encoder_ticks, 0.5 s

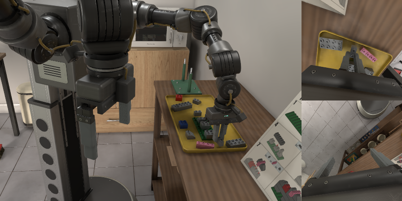R joints -20 133 22 110 -70 36 132, 429 -468 322, 0 0 -100, 0 100 0, 110. L joints 94 -3 -118 65 -66 15 -73, 586 33 39, 0 0 -100, -81 -58 0, 15. Torso joints 731. Base. Camera 646 -823 603, -32 83 -46, 92 38 4
1823,3565,2295,3294,1249,2458,3551,110,3115,2009,709,2793,1300,2213,1216,15,731,0,0,2048

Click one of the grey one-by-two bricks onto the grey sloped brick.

1824,3565,2295,3294,1249,2459,3550,110,3151,2149,782,3045,1250,2137,1761,0,730,0,0,2048
